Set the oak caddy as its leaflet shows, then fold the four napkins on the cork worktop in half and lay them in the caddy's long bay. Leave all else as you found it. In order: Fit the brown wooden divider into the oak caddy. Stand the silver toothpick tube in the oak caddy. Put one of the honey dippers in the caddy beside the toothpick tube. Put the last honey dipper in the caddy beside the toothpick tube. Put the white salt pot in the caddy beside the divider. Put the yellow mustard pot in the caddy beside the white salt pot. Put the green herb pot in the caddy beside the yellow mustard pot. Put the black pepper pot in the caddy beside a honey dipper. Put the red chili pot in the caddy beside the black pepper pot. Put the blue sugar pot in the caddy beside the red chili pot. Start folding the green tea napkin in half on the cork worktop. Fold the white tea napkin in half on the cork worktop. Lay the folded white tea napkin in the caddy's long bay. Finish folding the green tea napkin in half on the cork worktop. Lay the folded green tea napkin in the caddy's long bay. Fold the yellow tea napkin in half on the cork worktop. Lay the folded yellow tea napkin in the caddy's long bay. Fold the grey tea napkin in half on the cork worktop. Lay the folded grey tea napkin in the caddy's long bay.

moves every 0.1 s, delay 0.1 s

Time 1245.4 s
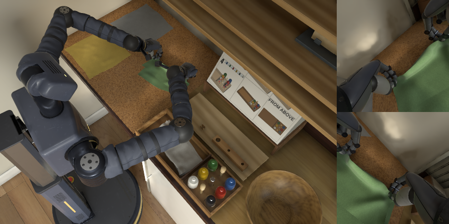C560 R522827486506599509554490584000t517545622i524558625m506554624r490543556l478542551e512764382 L485827518508599506422510438000t517453621i524442625m505446623r490457556l478458551e386762521

L500500500
R500500500
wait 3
Lt500489495m500505498
Lt500492497i498509497m500504499
Lt500493498i499508498m500503499
Lt499497499i499506498m501501499r500501502l500501501
L501500500t498507502i500501499m501496501r500501503l501501503
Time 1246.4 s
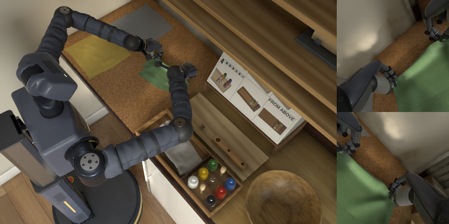C560 R522827486506599509554489584000t517545622i524558625m506554624r490543556l478542551e512764382 L485827518508599507423510438000t517454621i524442626m505447623r490457556l478458551e386762521

Lt498513503i500498500m501493502r500502508l501503506
Lt498514503i500497500m500493502r500501505l501502507
L500500500
Lt500503500r500500502
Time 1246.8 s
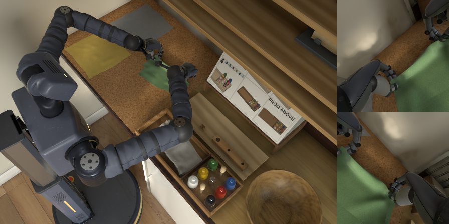C560 R522827486506599509554489584000t517545622i524558625m506554624r490543556l478542551e512764382 L486827518508599507423510438011t515466624i524440625m506439625r490459563l479461558e387762521

Lr500500502l500500501
Lt500502500i500498500m500498500r500500502
Lr500500502
L500499501t500504500i500496500m500497500
L500498501
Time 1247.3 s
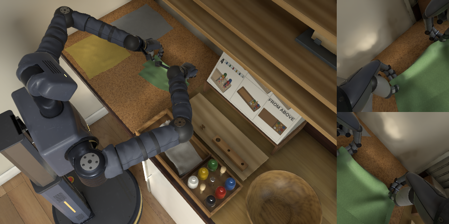C560 R522827486506599509554489584000t517545622i524558625m506554624r490543556l478542551e512764382 L486827518508599507423510438017t515469624i524437625m506437626r490460566l479461559e387763521

L500497500500500499500t500503500i500497500m500497500
L499496500501500499500
L499495500502499498500t500502500i500498500
L498494500
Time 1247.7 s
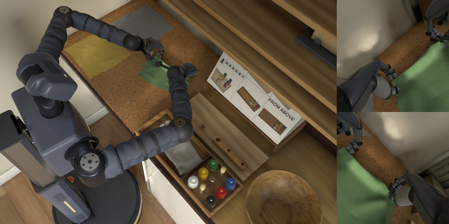C560 R522827486506599509554489584000t517545622i524558625m506554624r490543556l478542551e512764382 L486825519510599508423512437024t515473624i524434625m506434626r490460566l479461559e386762521

L497494499501498498500m500499500
L494494497502497498500t500501500i500499500
L491497495503496497500t500502500i500498500m500498500
L486499494504495496500
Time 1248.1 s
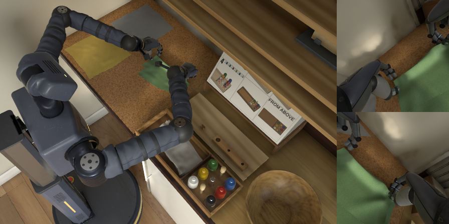C560 R522827486506599509554490584000t517545622i524558625m506554624r490543556l478542551e512764382 L484823518512599511426516435026t515474624i524432625m506433626r490460566l479461559e384762522

L482501492504494496500t500502500i500498500m500498500
L482502491503494496500e493501500
L484502492503494497500e495501500
L489501494503495498500
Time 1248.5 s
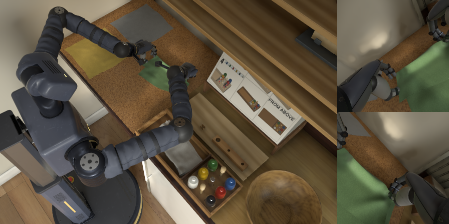C560 R522827486506599509554489584000t517545622i524558625m506554624r490543556l478542551e512764382 L476823514517597518434525430030t515476624i524430625m506431626r490460566l479461559e379764522

L493502496502497499500
L497501498
hold
hold
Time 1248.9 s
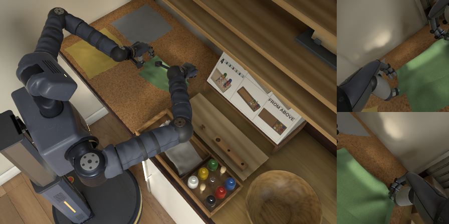C560 R522827486506599509554489584000t517545622i524558625m506554624r490543556l478542551e512764382 L474824514518596520436527428030t515476624i524430625m506431626r490460566l479461559e379764522

hold
L500501500
L500503500
L500505499
L500505499
L500505500
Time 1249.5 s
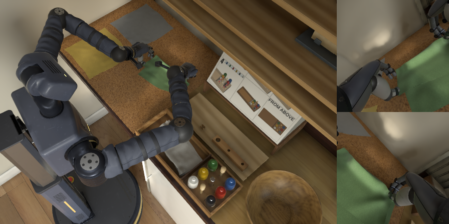C560 R522827486506599509554489584000t517545622i524558625m506554624r490543556l478542551e512764382 L474825513518596520436527428030t515476624i524430625m506431626r490460566l479461559e379765522

L500505500
L499505499
L499504499
hold
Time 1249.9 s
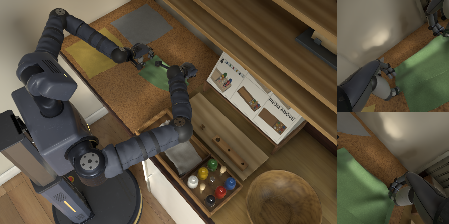C560 R522827486506599509554489584000t517545622i524558625m506554624r490543556l478542551e512764382 L474827513518596520436527428030t515475624i524430625m506431626r490460566l479461559e379766522

L499503499t500502501
L498503497t501503501
L497503494t501504501
L496502492t501506501
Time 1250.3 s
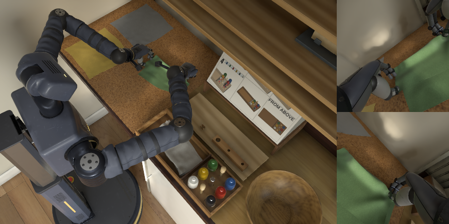C560 R522827486506599509554489584000t517545622i524558625m506554624r490543556l478542551e512764382 L473827512518596520436527428026t515472624i524430625m506431626r490460566l479461559e379766522

L495502490t501508502
L495502489t501509502
L495502489t501510502
L495502489t501511501
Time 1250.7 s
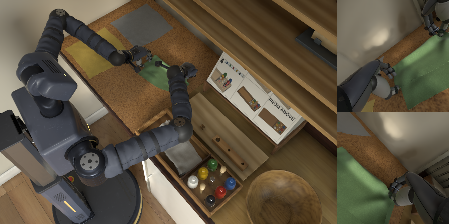C560 R522827486506599509554489584000t517545622i524558625m506554624r490543556l478542551e512764382 L472827509518596520436527428026t515472624i524430625m506431626r490460566l479461559e379767522

L495502489t501511501
L495503489t500511501
L496503490t500511501
L496503491
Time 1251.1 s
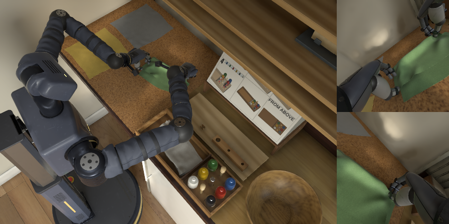C560 R522827486506599509554489584000t517545622i524558625m506554624r490543556l478542551e512764382 L470827505518596520436527428029t515474624i524430625m506431626r490460566l479461559e380768522

L497502493
L498502495t501511501
Le503497500
L499503498
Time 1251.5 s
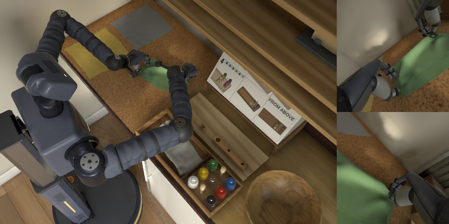C560 R522827486506599509554489584000t517545622i524558625m506554624r490543556l478542551e512764382 L469827503518596520436527428031t515476624i524430625m506431626r490460566l479461559e380768522

Lt501510502
hold
Lt502510502
hold
L498504497
L497504496t502510501
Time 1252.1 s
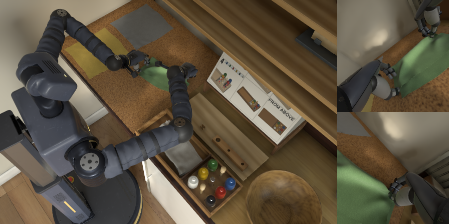C560 R522827486506599509554489584000t517545622i524558625m506554624r490543556l478542551e512764382 L469827503518596520436527428031t514476625i524430625m506431626r490460566l479461559e381767522

L496504495
L495504494
L494504493t502512501
L494504493t502513501
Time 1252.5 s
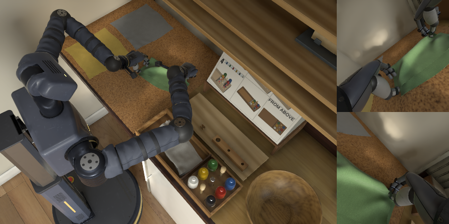C560 R522827486506599509554489584000t517545622i524558625m506554624r490543556l478542551e512764382 L468827502518596520436527428029t515474625i524430625m506431626r490460566l479461559e381767522

L495504494
L495504494t501513501
L496504494
L496504495t500514501
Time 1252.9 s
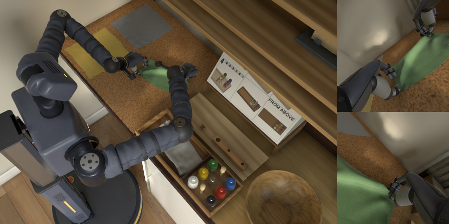C560 R522827486506599509554489584000t517545622i524558625m506554624r490543556l478542551e512764382 L467827500518596520436527428029t516475624i524430625m506431626r490460566l479461559e381768522

hold
hold
L498504498
Lt499514501
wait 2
L498503498t499514501
L498502498
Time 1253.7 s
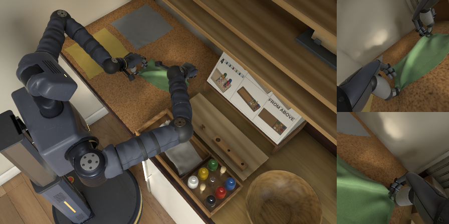C560 R522827486506599509554489584000t517545622i524558625m506554624r490543556l478542551e512764382 L466827499518596520436527428030t516476624i524430625m506431626r490460566l479461559e381768522

L498499499
L499497499t499513500
L499495500t498509500
L500492501t499503500
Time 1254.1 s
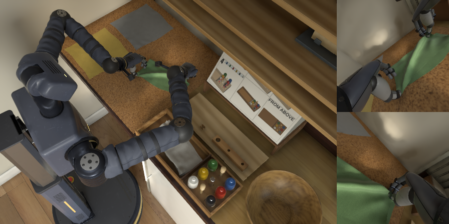C560 R522827486506599509554489584000t517545622i524558625m506554624r490543556l478542551e512764382 L466826499518596520436526428041t515487625i524430625m506431626r490460566l479461559e380767522

L503491505498500501500t500494500
L507492508497501503500t501489500
L511493512496502505500t500489499
L515494515494503505500t500495499
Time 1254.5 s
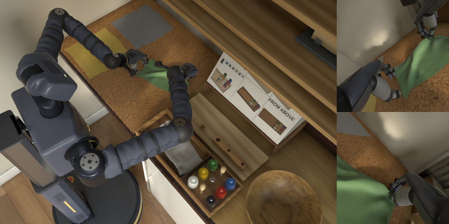C560 R522827486506599509554489584000t517545622i524558625m506554624r490543556l478542551e512764382 L468823501515597517434522428036t515481625i524430625m506431626r490460566l479461559e379765522

L517497517493503505500t500497499i500502500m500501499e504489500
L518499519494503506500t501494499i499504500m500503499r500500498l500500499e507490500
L520500518495503506500t500499500i500501500m500501500r500501500l501500500
L520501517495502505500t500495500i500502500m500502500r500500499l500500499
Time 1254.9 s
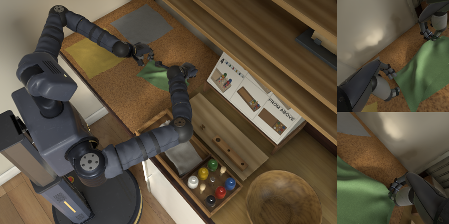C560 R522827486506599509554489584000t517545622i524558625m506554624r490543556l478542551e512764382 L475822508507600507430510430027t515475624i523433625m506432625r490460565l478461559e381761522

L518502516496502504500t500501501i500498500m500498500r500500501l500500501
L514502514497502503500m500498500
L510501510497501502500
L506501506
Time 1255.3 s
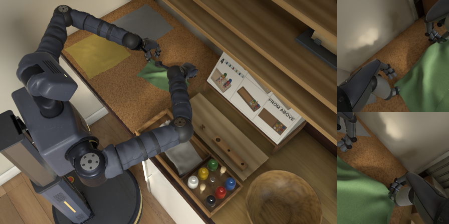C560 R522827486506599509554489584000t517545622i524558625m506554624r490543556l478542551e512764382 L482823515501600501427501431029t515475624i523431625m506431625r490460566l478461560e386761521

L503500502t500501500
L501500500500500500500
hold
hold
L500500499500502500500i500499500
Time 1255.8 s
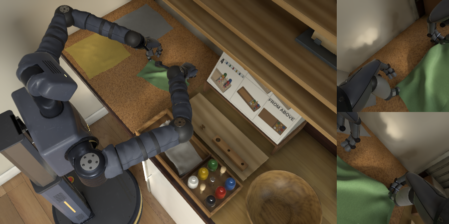C560 R522827486506599509554489584000t517545622i524558625m506554624r490543556l478542551e512764382 L483823516500600500427500431030t515476625i523431625m506431625r490460566l478461560e388761521

L500501499501503500500t500502500i500498500m500498500
L500501498501505499500
L501502498501508499500t500503500i500497500m500497500
L501502497501511499500
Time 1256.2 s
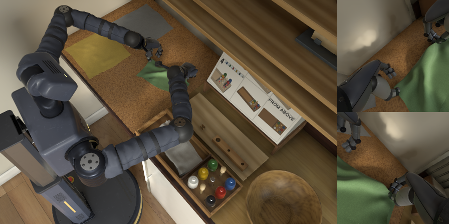C560 R522827486506599509554489584000t517545622i524558625m506554624r490543556l478542551e512764382 L483823515501600501423501436033t515477625i523429625m506429625r490460566l478461560e387761521

L501502497501512499500t500503500i500497500m500497500
L501502497500512499500
L502502497500512498500t500504500i500497500m500497500e494498501
L502502497501513498500
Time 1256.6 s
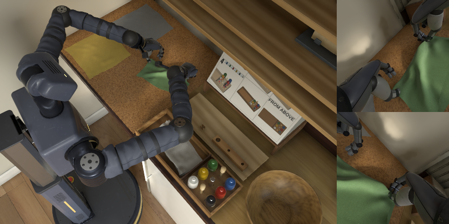C560 R522827486506599509554489584000t517545622i524558625m506554624r490543556l478542551e512764382 L484824514502600501413503451039t515480625i524426625m506426625r490460566l478461560e384762522

L501502496501512498500t500503500i500497500m500497500
L500503497500510499500
L500503498500508499500i500499500m500499500
L501504499500505499500
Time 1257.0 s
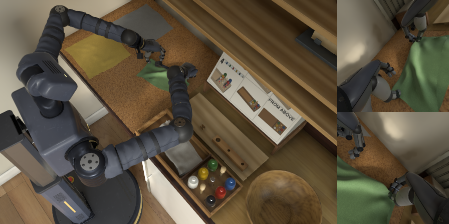C560 R522827486506599509554489584000t517545622i524558625m506554624r490543556l478542551e512764382 L484825512505600502406505467046t515483624i524423625m506423625r490460566l478461560e382762522

L501505499
L500505499
L500505500500500500500
L500504500
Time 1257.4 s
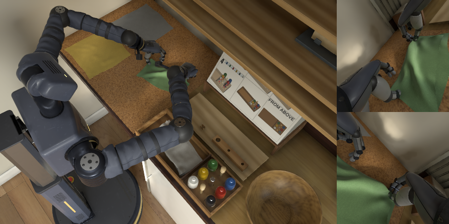C560 R522827486506599509554489584000t517545622i524558625m506554624r490543556l478542551e512764382 L484827512506600502405506469046t515483624i524423625m506423625r490460566l478461560e382763522

L500503500
R500497500 L500502500
R499494500
R499490501499500501500 L500503500
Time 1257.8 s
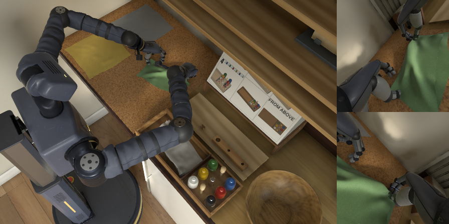C560 R522826486506599509554489584000t517545622i524558625m506554624r490543556l478542551e512763382 L485828512506600502405506469046t515484624i524423625m506423625r490460566l478461560e382763522

R499487502498500501500
R498484502498500501500
R497483502 Lt501500500
R497482502499500501500
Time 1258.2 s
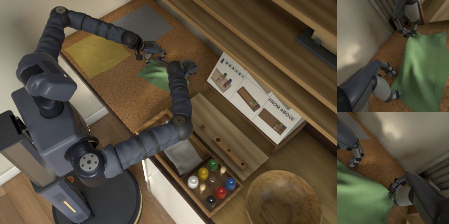C560 R521820486505600507554492584000t517545622i524558625m506554624r490543556l478542551e511761383 L485828512505600502405506469046t515484624i524423625m506423625r490460566l478461560e382763522

R497482502
R496483503
R495483503
R494483504
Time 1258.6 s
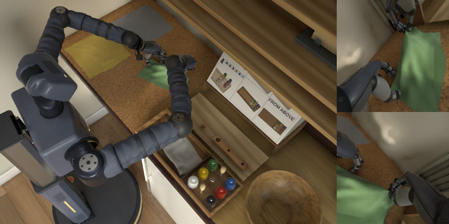C560 R519812487504600506554493584000t517545622i524558625m506554624r490543556l478542551e511756384 L485828512505600502405506469046t515484624i524423625m506423625r490460566l478461560e382763522

R494484504
R494484504
R494484504
R493486504
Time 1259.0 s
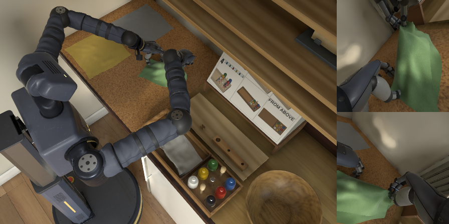C560 R516805489504600506554493584000t517545622i524558625m506554624r490543556l478542551e510752385 L485828512505600502405506469046t515484624i524423625m506423625r490460566l478461560e382763522

R494488503 Lt501500500
R496492502
R498496502
R499498501
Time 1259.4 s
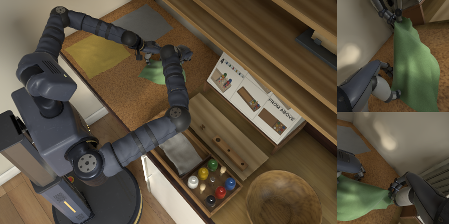C560 R514801490504600506554493584000t517545622i524558625m506554624r490543556l478542551e509750386 L485828512505600502405506469046t515484624i524423625m506423625r490460566l478461560e382763522

hold
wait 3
Lt502499501
hold
L500503500499500502500
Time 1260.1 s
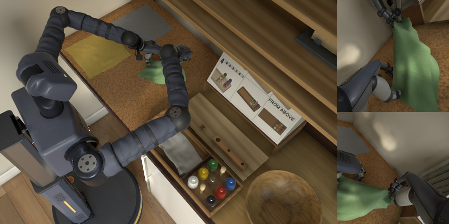C560 R514801490504600506554493584000t517545622i524558625m506554624r490543556l478542551e509750386 L485828512505600502405506469046t515484625i524423625m506423625r490460566l478461560e382763522

L500504500499500503500
L501504500499500504500t501500500
L500504499499500504500t500498499i500501500
Lt500493499i500503500m500503500r500500499l501500499
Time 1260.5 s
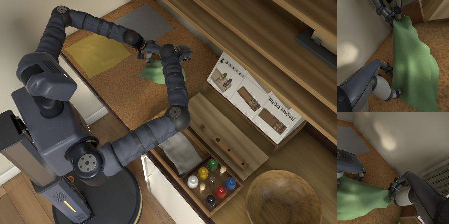C560 R514801490504600506554493584000t517545622i524558625m506554624r490543556l478542551e509750386 L485828512501600500405501469045t515483625i524423625m506423625r490460566l478461560e384762522

L498503500t500497500i500504500m500504500r500500501l501500500
L498502500t501493499r500500499l500500499
L498502500t501500500i500501500m500501500r499500500
L498503499t500496500i500502500m500502500r500500499l500499500
